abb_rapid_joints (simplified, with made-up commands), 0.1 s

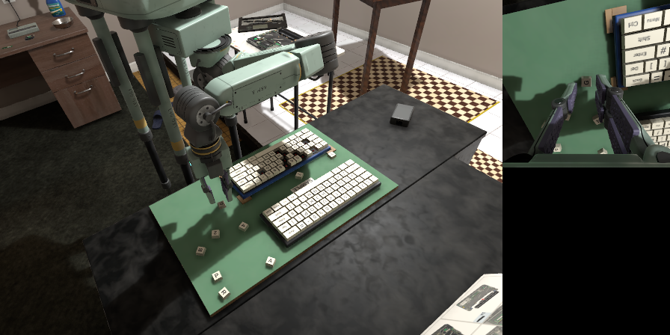R joints -13 109 78 113 68 93 105, 519 -313 60, 0 0 -100, 46 89 0, 28. Torso joints 590. Base. Camera 949 -620 635, -51 51 -69, 77 63 -10
MoveAbsJ [-13.2,108.8,77.9,112.8,67.9,93.4,105.1], v10, fine, tool0;
g_MoveTo 28.0;
Set_torso [590.5];
Set_base [0.0,0.0,0.0];

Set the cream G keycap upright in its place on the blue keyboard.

MoveAbsJ [-13.2,107.5,79.8,114.1,69.8,91.9,104.7], v150, fine, tool0;
Set_base [0.2,0.0,0.0];
